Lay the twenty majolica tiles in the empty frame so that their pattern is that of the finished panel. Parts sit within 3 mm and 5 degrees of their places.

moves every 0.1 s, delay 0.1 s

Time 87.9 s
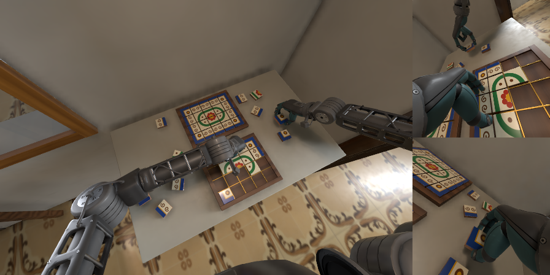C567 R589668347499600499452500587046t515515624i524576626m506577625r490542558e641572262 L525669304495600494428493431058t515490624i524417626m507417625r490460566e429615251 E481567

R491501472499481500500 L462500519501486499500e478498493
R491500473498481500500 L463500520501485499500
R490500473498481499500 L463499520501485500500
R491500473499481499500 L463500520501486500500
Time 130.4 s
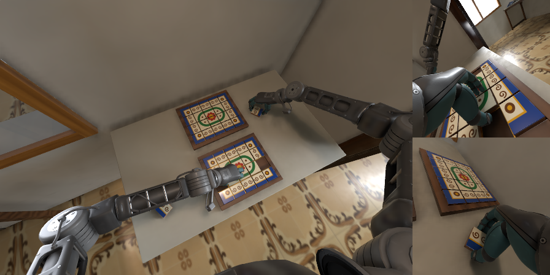C567 R565679366499600500412499548047t515514625i524577625m507577626r490540566e621587286 L525676278516598507409518462054t515488624i524418626m506419626r490458558e410621236 E481567

hold
Rt501508499i500496499m499496499r500500497 L500499500t500502500
R500497500i500495499r500500497 L500496500
R500494500r500500497 L499492500t500501500r500501502
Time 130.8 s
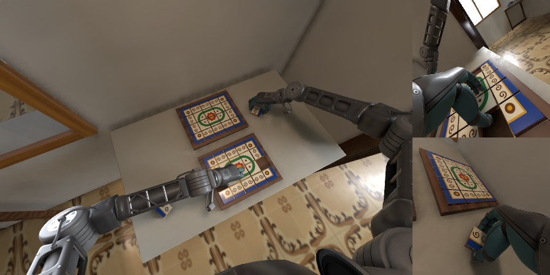C567 R565679366499600500412499548046t515516624i524577625m506578625r490540563e621587286 L525675278516598507409518462058t515490624i524417626m506417626r490458558e410621236 E481567

R500489498500499500500t500507499r500500497 L494488501500499501500r500501505
R500486495500498500500 L486487501499498501500t500499500r500501505
R499483489501495500500r500501498 L476489500499496501500r500501505
R499482481501492500500e514486489 L467492499499494502500
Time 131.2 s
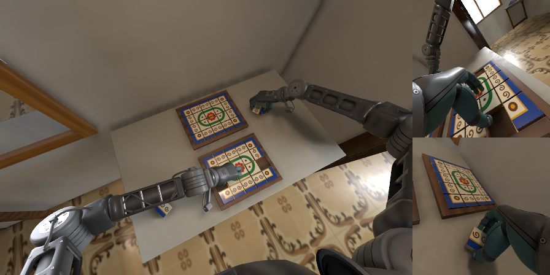C567 R565674364499600501411499546046t515516624i524577625m506577625r490540559e623585285 L520670278515599507410517460058t515490624i524417626m506417626r490459563e407619235 E481567

R499485471501490501500 L459496496499493502500
R499490465501487502500r500501499 L455499494499492503500r500500501
R499497458501484502500 L454500491498492503500e470487473
R499500455501483502500 L455500488498492503500e471485471
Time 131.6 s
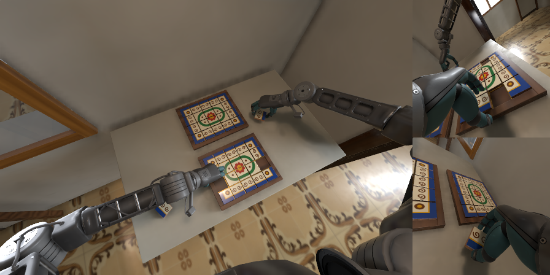C567 R565668351497600503405496530046t515516624i524577625m506577625r490542558e629580279 L502669276511599507415513450058t515490624i524417626m506417626r490460566e395615226 E481567

R499500454501483502500 L456500486498492503500e472484468
R499500453501482502500 L457501483498491502500e475484465
R499501453501482502500 L458501481498492502500
R498501454501482502500 L459501478498492503500
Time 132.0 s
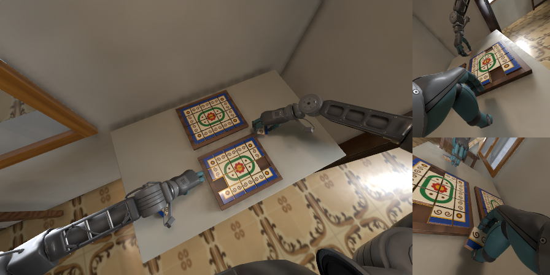C567 R564668331493600504400493504046t515516624i524577625m506577625r490542558e636577270 L483669269507600505422509439057t515490624i524417626m506417626r490460566e383609212 E481567

R498500454501482502500 L460501476498492503500
R499500455500483502500 L463501474498492502500
R500501457500484502500 L466502473498493502500
R499501461500485502500 L469503475498494502500
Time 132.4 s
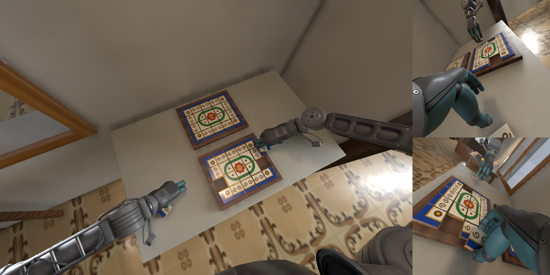C567 R563669311489599503403490477046t515516624i524577625m506577625r490542558e640574263 L466669259503600503429504429057t515490624i524417626m506417626r490460566e374599195 E481567

R499501467500487501500 L475505479498495501500
R500502474500489501500 L481506482498496501500
R500504481500492501500 L488507488499497501500
R500504487499495501500 L493508493
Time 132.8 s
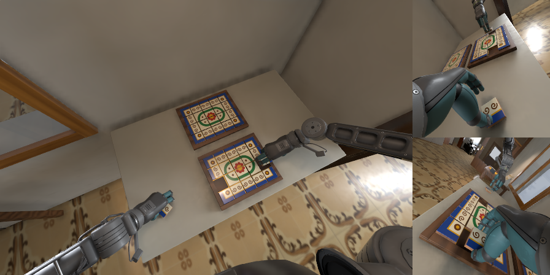C567 R563669297487599502409489460046t515516624i524577625m506577625r490542558e642572260 L455671250501600501434501424057t515490624i524417626m506417626r490460566e371591182 E481567

R500502494 L497505497
L499502499
hold
hold
R500506501 L500504501
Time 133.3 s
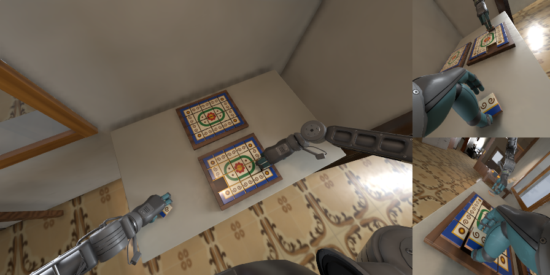C567 R563670295486599501410488457046t515516624i524577625m506577625r490542558e642572260 L454673248501600501435501424057t515490624i524417626m506417626r490460566e371590180 E481567

R500512501501501500500 L500508501
R500511500 L500510500
R500505499 L500510500
R501502500 L500509500
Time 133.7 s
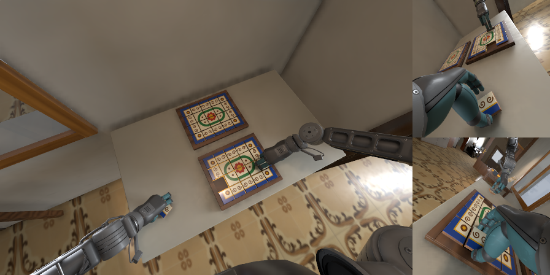C567 R563674295486599502410488458046t515516624i524577625m506577625r490542558e641573261 L454676249501600501435501424057t515490624i524417626m506417626r490460566e371591180 E481567

R501501500 L500506500
L500505500
hold
L500502500
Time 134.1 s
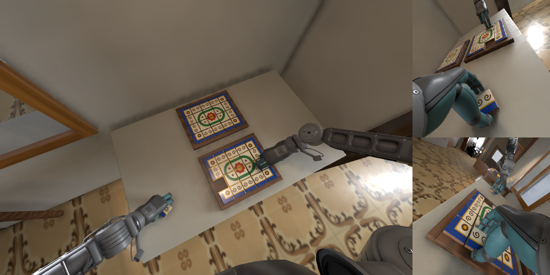C567 R563674295486599502410488458046t515516624i524577625m506577625r490542558e641573261 L454679249501600501435501424057t515490624i524417626m506417626r490460566e372593181 E481567

hold
hold
hold
Rt500504500i500498500m500498500 Lt500494500i500505500m500505500
Rt501500500i500499500m500499500
